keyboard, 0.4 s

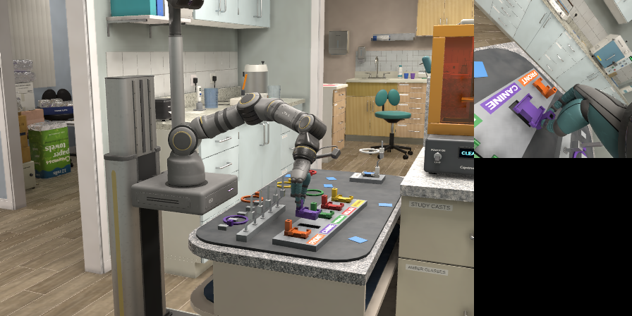R 166 395 1374, -1 100 1, -50 0 -86, 5, tips 13 26 104, 13 49 105, 6 38 53. Base. Camera 481, 0 19 98, 100 1 0

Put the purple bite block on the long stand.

> d1 f4 s4 x5
